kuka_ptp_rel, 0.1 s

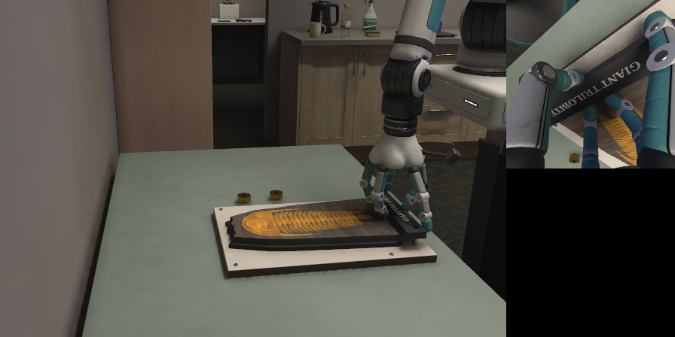R joints -37 27 133 0 20 37, 356 225 904, 0 0 -100, 100 1 0, 35, tips 0 -27 146, 89 -29 145, 15 20 146, -15 20 146, -96 -31 142. Torso joints 762. Base. Camera 778 1144 1332, -15 -93 -34, -99 16 1

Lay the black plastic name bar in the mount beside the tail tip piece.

PTP_REL {A1 0.02, A2 0.22, A3 -0.04, A4 0.00, A5 -0.18, A6 -0.02}
GRIP(20.7)
